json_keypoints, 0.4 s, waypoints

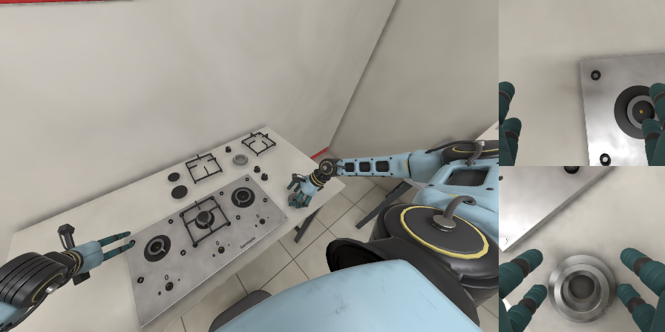R 371 -401 41, 24 35 -91, 83 -55 0, 66, tips 18 -41 131, 19 41 131, -19 41 131, -19 -41 131. L 460 269 135, 50 0 -87, 0 -100 0, 112, tips 19 66 131, 19 -66 131, -19 -66 131, -19 66 131. Base. Camera 122 -39 670, 59 -33 -74, -48 -87 0
{"right": {"points": [342.8, -442.8, 149.5, 335.2, -376.8, 40.7, 407.0, -424.3, 40.9], "thumb": [18.4, -41.2, 130.8], "index": [18.6, 41.1, 131.2], "middle": [-18.6, 41.1, 131.2], "ring": [-18.6, -41.2, 130.9]}, "left": {"points": [400.5, 269.4, 238.5, 460.5, 203.5, 134.6, 460.5, 335.2, 134.5], "thumb": [18.6, 66.1, 131.1], "index": [18.6, -66.1, 131.0], "middle": [-18.6, -66.1, 131.0], "ring": [-18.6, 66.1, 131.0]}, "base": [0.0, 0.0, 0.000]}

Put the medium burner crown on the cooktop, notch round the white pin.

{"right": {"points": [342.3, -442.2, 143.3, 334.8, -376.5, 34.3, 406.8, -424.3, 34.7], "thumb": [18.4, -41.3, 130.4], "index": [18.6, 41.5, 130.9], "middle": [-18.6, 41.1, 130.6], "ring": [-18.6, -41.7, 130.7]}, "left": {"points": [400.1, 269.6, 238.6, 460.1, 203.7, 134.7, 460.1, 335.4, 134.6], "index": [18.6, -66.2, 131.0], "middle": [-18.6, -66.2, 131.0], "ring": [-18.6, 66.2, 131.0]}}
